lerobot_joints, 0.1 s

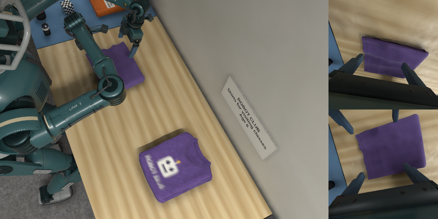R joints 98 -6 -84 96 -98 97 97, 366 119 99, 28 1 -96, 7 -100 1, 108. L joints 102 24 -99 71 -65 101 -129, 497 129 93, -29 -2 -96, 7 -100 0, 108. Torso joints 256. Base. Camera 252 -684 1134, 25 40 -88, 93 -36 10
{"right_j1.pos": 98.1, "right_j2.pos": -5.7, "right_j3.pos": -84.5, "right_j4.pos": 96.3, "right_j5.pos": -97.8, "right_j6.pos": 96.7, "right_j7.pos": 97.3, "right_grip.pos": 98, "left_j1.pos": 102.1, "left_j2.pos": 23.8, "left_j3.pos": -99.1, "left_j4.pos": 70.8, "left_j5.pos": -65.0, "left_j6.pos": 100.6, "left_j7.pos": -128.9, "left_grip.pos": 98, "t1.pos": 256.1, "forward.pos": 0.0, "left.pos": 0.0, "turn_left.pos": 0.0}

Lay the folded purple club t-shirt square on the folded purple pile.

{"right_j1.pos": 98.0, "right_j2.pos": -5.5, "right_j3.pos": -84.5, "right_j4.pos": 96.6, "right_j5.pos": -97.8, "right_j6.pos": 96.7, "right_j7.pos": 97.4, "right_grip.pos": 98, "left_j1.pos": 102.1, "left_j2.pos": 23.6, "left_j3.pos": -99.1, "left_j4.pos": 70.7, "left_j5.pos": -65.0, "left_j6.pos": 100.7, "left_j7.pos": -128.8, "left_grip.pos": 98, "t1.pos": 256.1, "forward.pos": 0.0, "left.pos": -4.4, "turn_left.pos": 0.0}
